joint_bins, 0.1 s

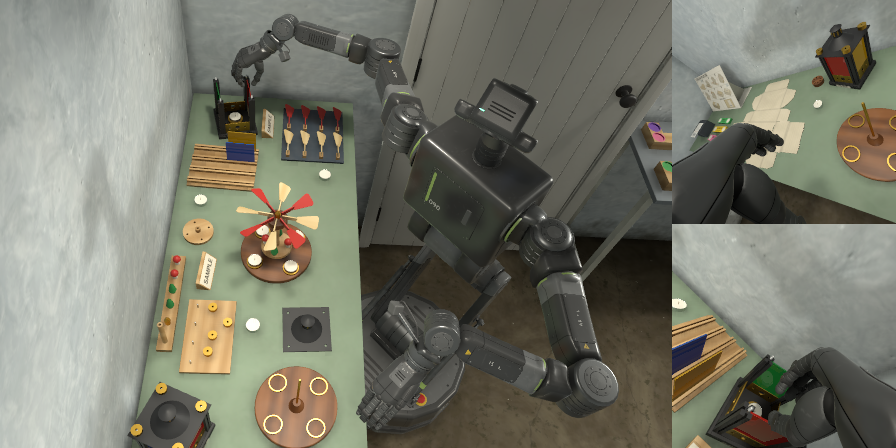R joints 104 130 -97 70 104 -56 -37, 69 -802 207, 7 -3 -100, 87 -50 7, 20, tips 15 29 124, 21 65 125, 4 64 125, -13 65 122, -27 67 109. L joints 86 53 -78 116 59 -81 62, 483 203 287, 0 0 -100, -100 0 0, 96, tips 15 12 123, 21 -106 124, 4 -106 125, -13 -107 122, -28 -104 102. Torso joints 362. Base. Camera 939 374 1521, -45 -37 -81, -74 67 10

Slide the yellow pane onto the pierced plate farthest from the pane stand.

119 129 126 139 116 138 157 54 128 128 128 128 128 128 128 128 128 128 128 128 128 128 128 128 128 128 128 128 128 128 255 128 128 128 128 128 128 128 128 128 128 128 128 128 128 128 128 128 128 128
